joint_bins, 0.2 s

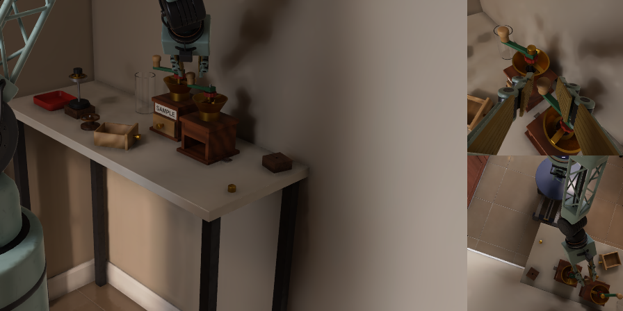R joints -16 36 118 134 28 23, 856 350 237, 56 51 -66, 68 -73 1, 43. Torso joints 222. Camera -375 -959 778, 67 62 -41, 69 -72 5

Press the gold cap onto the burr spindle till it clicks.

133 121 139 126 132 125 62 128
